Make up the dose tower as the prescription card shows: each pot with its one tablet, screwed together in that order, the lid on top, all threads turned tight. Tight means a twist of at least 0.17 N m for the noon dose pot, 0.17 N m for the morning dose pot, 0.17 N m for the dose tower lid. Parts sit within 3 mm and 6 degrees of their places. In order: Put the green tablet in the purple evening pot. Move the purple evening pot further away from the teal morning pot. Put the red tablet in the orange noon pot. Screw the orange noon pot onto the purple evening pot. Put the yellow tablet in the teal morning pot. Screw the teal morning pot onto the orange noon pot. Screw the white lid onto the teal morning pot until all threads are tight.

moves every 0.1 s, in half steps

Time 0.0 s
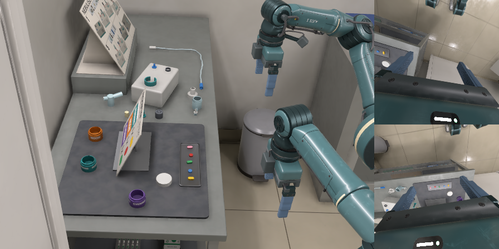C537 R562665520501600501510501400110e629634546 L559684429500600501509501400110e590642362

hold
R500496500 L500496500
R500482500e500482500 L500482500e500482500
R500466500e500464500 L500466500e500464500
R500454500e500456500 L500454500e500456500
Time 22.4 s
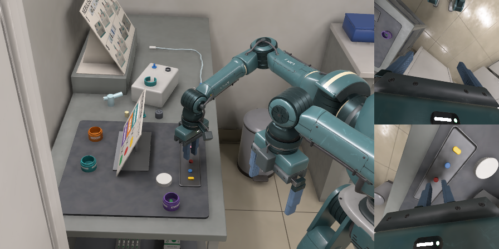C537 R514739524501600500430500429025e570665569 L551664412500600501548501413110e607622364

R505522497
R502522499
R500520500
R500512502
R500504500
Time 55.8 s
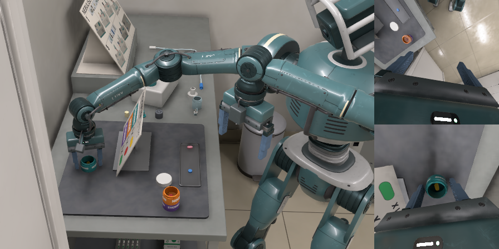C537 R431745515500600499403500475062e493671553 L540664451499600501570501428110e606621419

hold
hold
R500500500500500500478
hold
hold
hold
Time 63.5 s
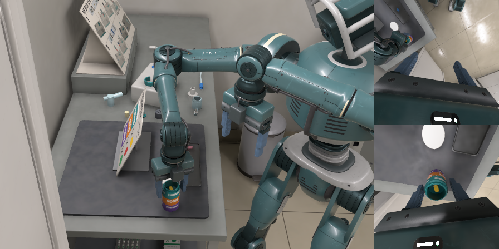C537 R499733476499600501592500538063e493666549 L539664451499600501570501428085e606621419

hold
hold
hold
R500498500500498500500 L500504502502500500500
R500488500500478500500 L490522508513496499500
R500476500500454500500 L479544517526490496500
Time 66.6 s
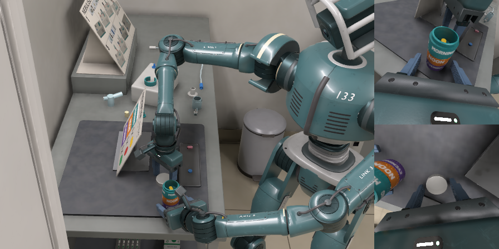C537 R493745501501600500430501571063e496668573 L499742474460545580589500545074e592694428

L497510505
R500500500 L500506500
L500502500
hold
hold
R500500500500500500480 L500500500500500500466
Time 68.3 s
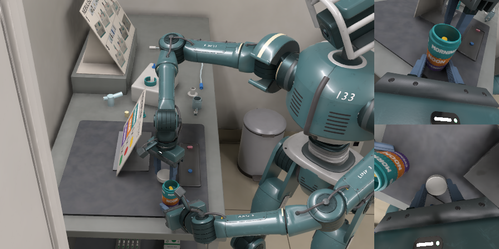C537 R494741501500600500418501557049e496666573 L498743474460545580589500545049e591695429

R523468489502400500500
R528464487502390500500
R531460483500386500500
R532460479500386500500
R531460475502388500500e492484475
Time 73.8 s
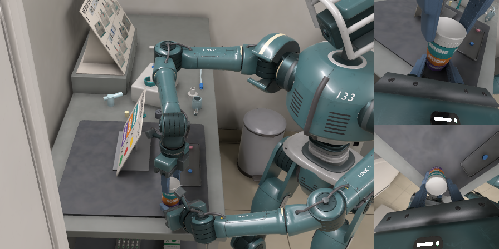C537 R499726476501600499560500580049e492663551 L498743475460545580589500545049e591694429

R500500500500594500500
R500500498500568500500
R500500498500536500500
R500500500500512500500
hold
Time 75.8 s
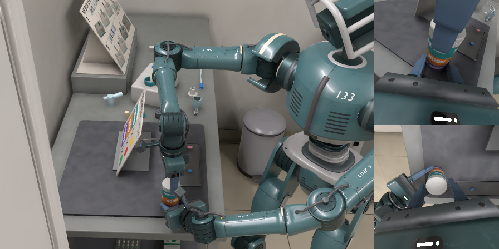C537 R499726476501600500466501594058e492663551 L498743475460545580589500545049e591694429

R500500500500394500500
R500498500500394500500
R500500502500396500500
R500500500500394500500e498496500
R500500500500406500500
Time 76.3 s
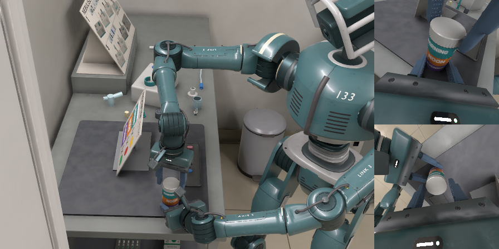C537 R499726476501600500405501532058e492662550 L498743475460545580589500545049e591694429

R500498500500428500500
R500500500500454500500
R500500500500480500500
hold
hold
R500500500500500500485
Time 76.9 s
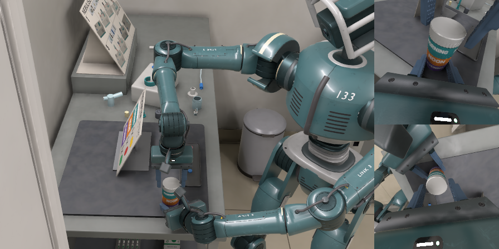C537 R499726476501600501400501495058e492662550 L498743475460545580589500545049e591694429

hold
hold
hold
R500500500500504500500
R500500500500522500500
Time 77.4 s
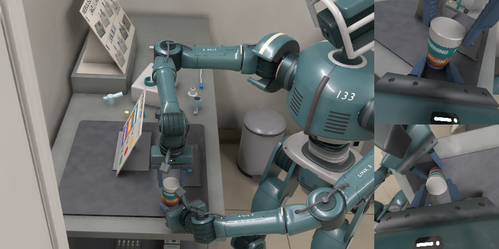C537 R499726476501600501400501496049e492662550 L498743475460545580589500545049e591694429

R500500500500544500490
R500500500498570500500
R500500500498590500500e499496504
R500500500500598500500
R500500500500600500500
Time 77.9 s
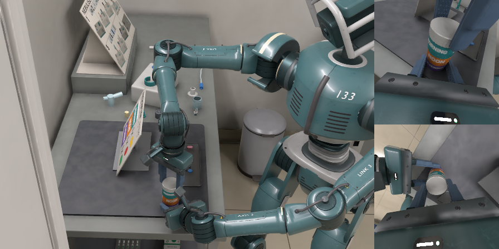C537 R498726476501600500420501560049e492662551 L498743475460546580589500545049e591694429

R500500500500600500500 L500500500
R500500500500600500500
R500500500500600500500e498496500
R500500500500602500500
R498500500500602500500
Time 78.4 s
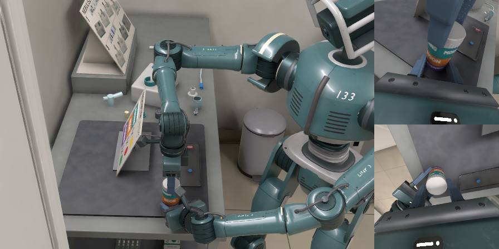C537 R499726476501600499510500599049e492662551 L499743475460545580590500544049e591694429

R498500500500598500500
R498500500500582500500
R500500500500560502500
R500500500500534502500
hold
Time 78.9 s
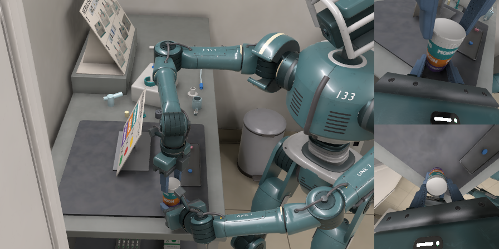C537 R499726476500600499559501581050e492663551 L499743475461545580590500543049e591694430

hold
R500500500500532500500e498494500
R500500500500562500500
R498500500498572500500
R498500500498566500500
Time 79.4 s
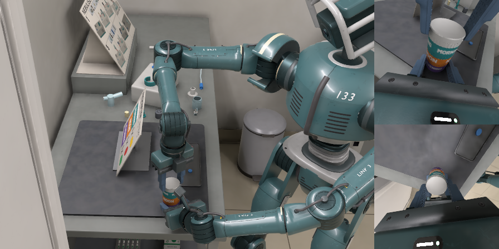C537 R499726476500600499586500551050e492662551 L499743475461545580590500543049e591694429

R498502501500544500500
R498502500500520500500
hold
hold
R500502500500502500513 L498502500500498500517
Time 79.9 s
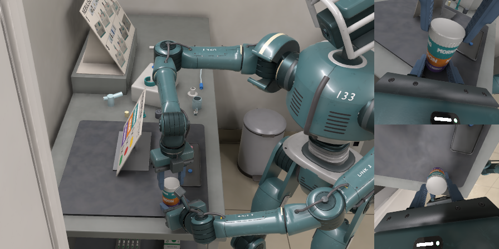C537 R498726476500600499592500539049e492663551 L499743475461545580590500544049e591694429

hold
hold
hold
R500496500 L501498496
R500480500 L509490480
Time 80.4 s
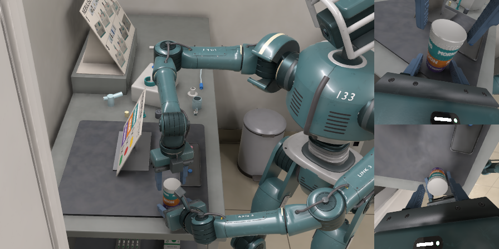C537 R498726476500600500593500538062e492663551 L499743474460545580589500545066e591694429

R502462500 L521480460
R510450509 L533464436
R518444517e502470517 L538452423
R525440525 L533452434
R526438529 L522462456500500500500
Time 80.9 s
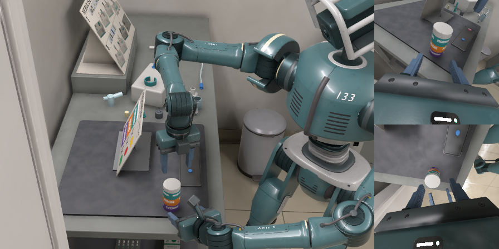C537 R503710480500600499592500538062e493656554 L507732457459545579589500545066e601689414

R521452524 L512480478
R514470516 L504494493
R509486506
R503496503
hold
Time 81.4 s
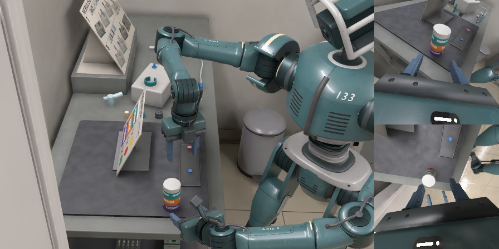C537 R505705484500600499593500538062e493654558 L508731455460545579589500545066e603688412

R500500500
hold
hold
hold
hold
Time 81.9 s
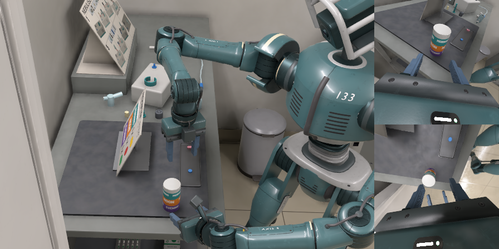C537 R505705484500600499593500538062e493654557 L508731456460545579589500545066e602688412

done
